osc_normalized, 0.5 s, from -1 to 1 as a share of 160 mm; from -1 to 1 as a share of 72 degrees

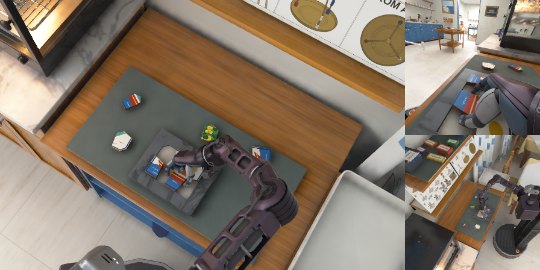R 430 -84 44, -52 19 -83, 37 93 -1, 32, tips 12 9 104, 13 70 106, 5 36 60, -9 34 52, -18 33 48. Base. Camera 43 -194 1402, 37 4 -93, 18 -98 3

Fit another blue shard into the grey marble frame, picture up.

[0.186, -0.375, 0.199, 0.023, 0.040, -0.219, 0.19, 0.000, 0.000, 0.000, 0.000, 0.007, 0.000, 0.000, -0.001, 0.006, 0.000, -0.005, 0.020, 0.005, -0.002, 0.007, 0.000, 0.000, 0.000]
